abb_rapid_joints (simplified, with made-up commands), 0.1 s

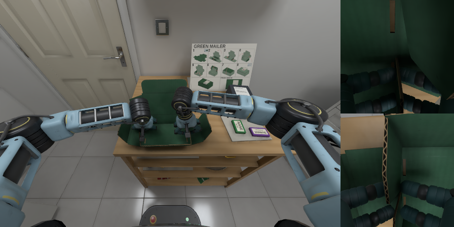R joints 84 25 -92 100 -102 98 164, 451 -88 30, 6 -21 -98, 0 98 -21, 5, tips 19 -11 109, 19 11 109, -19 12 109, -19 -11 109. L joints 76 39 -87 112 -126 89 166, 492 129 17, 37 12 -92, -6 99 11, 0, tips 19 7 108, 19 -7 108, -19 -7 107, -19 7 107. Torso joints 663. Base. Head 0 47. Camera 132 0 503, 68 0 -73, 0 -100 0
T_ROB_R: MoveAbsJ [84.3,25.3,-91.5,100.0,-102.5,97.6,164.1], v10, fine, tool0;
T_ROB_R: g_MoveTo 5.2;
T_ROB_R: Set_thumb [18.6,-10.6,108.8];
T_ROB_R: Set_index [18.6,10.9,109.0];
T_ROB_R: Set_middle [-18.6,11.6,108.8];
T_ROB_R: Set_ring [-18.6,-11.1,109.3];
T_ROB_L: MoveAbsJ [75.8,38.8,-87.5,112.3,-125.8,89.0,166.3], v10, fine, tool0;
T_ROB_L: g_MoveTo 0.0;
T_ROB_L: Set_thumb [18.6,6.9,108.1];
T_ROB_L: Set_index [18.6,-7.2,108.0];
T_ROB_L: Set_middle [-18.6,-6.7,106.5];
T_ROB_L: Set_ring [-18.6,7.1,106.7];
Set_torso [662.8];
Set_base [0.0,0.0,0.0];
Set_head [-0.1,47.0];

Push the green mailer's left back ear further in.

T_ROB_R: MoveAbsJ [84.4,24.7,-91.4,99.4,-102.4,97.7,164.1], v30, fine, tool0;
T_ROB_R: g_MoveTo 0.0;
T_ROB_R: Set_thumb [18.6,-5.6,108.8];
T_ROB_R: Set_index [18.6,5.9,109.0];
T_ROB_R: Set_middle [-18.6,6.6,108.8];
T_ROB_R: Set_ring [-18.6,-6.1,109.3];
T_ROB_L: MoveAbsJ [75.7,38.5,-87.6,111.5,-125.3,88.9,165.7], v40, fine, tool0;
T_ROB_L: Set_thumb [18.6,2.0,104.2];
T_ROB_L: Set_index [18.6,-0.1,102.5];
T_ROB_L: Set_middle [-18.6,-2.6,106.2];
T_ROB_L: Set_ring [-18.6,1.0,105.0];
Set_head [0.0,47.0];
